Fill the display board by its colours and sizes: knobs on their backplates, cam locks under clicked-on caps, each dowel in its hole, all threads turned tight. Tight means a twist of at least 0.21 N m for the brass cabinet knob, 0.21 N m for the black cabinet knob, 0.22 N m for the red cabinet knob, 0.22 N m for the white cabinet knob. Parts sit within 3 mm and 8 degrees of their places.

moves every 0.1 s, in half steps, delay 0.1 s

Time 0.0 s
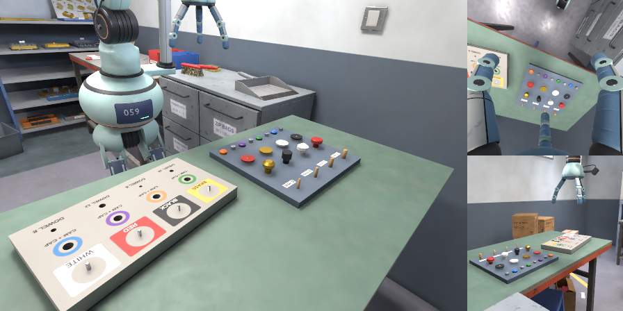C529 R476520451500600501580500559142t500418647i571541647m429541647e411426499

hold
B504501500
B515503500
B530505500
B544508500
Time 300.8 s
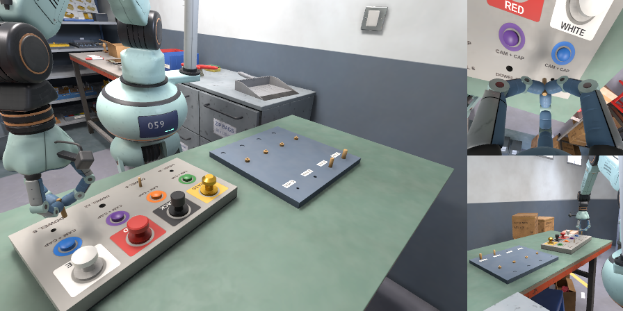C529 R427580338501600501422501437002t500490631i507504633m492505632e430464408

R483518491498500502500
hold
hold
hold
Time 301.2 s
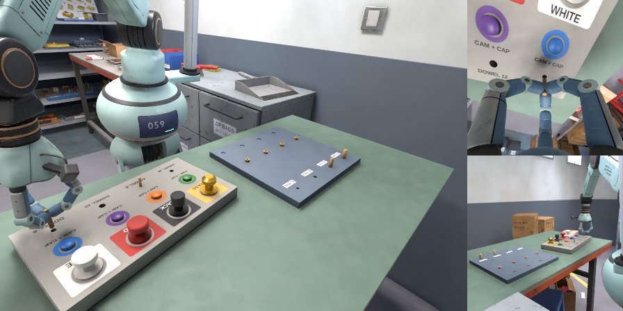C529 R424583337500600500422500437002t500490631i507504633m492505632e427468406

R500504500
R502508498
R502508498
R500506500
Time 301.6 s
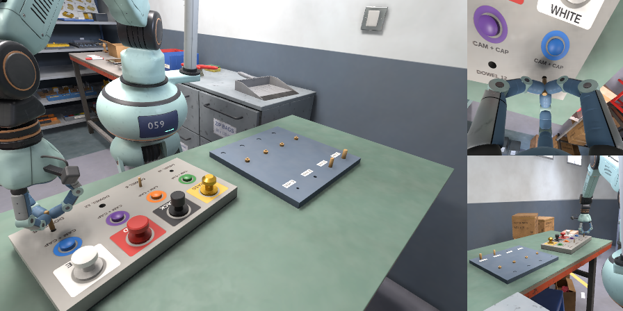C529 R424585336500600500422500437002t500490631i507504633m492505632e427468406

R500506500
R500510500
R500516500
R500524500
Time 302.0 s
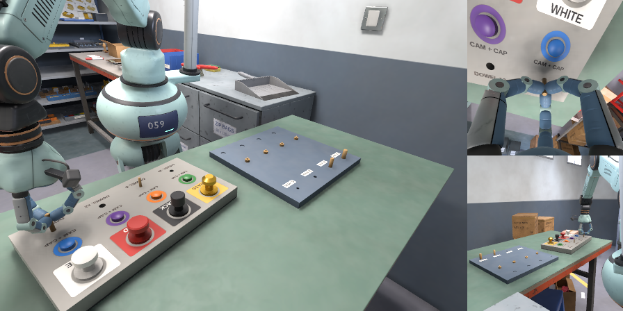C529 R424586337500600500422500437002t500490631i507504632m492505632e427469405

R500528500
R500532500
R500534500
R500532500
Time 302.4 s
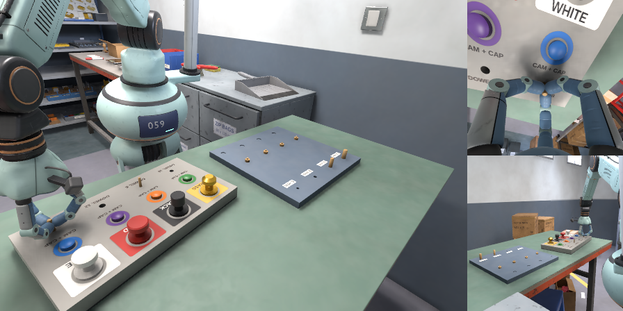C529 R424589336500600499422500437002t500490631i507504632m492505632e427471404

Ri474484469m527484470
hold
R500518502
R500510502
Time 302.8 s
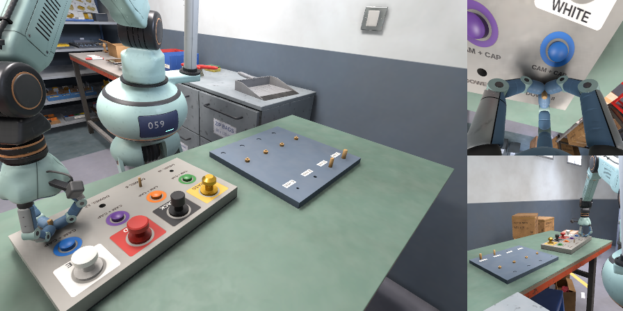C529 R424591336500600499422500437003t500490631i508503632m491504631e427472404

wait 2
R500506500t500511492i484491486m517491487
R500502500t500499500i499500500m501500500
Rt500498500i501501500m499501500
R500498502t500496500i503502500m496502500
R504482504t500490500i511506500m491505500
